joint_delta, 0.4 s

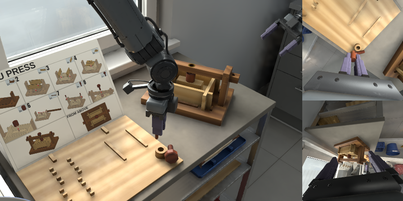R joints -14 46 -12 97 -60 3 -19, 309 -234 199, 14 74 -66, -95 -9 -30, 94. L joints 39 79 -114 118 -18 -35 -32, 130 380 149, 0 0 -100, 67 -74 0, 16. Torso joints 697. Base. Camera -453 725 756, 70 -38 -60, -47 -88 2

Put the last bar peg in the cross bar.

R500500501501500500501500 L557388524570322393699485 B500500500
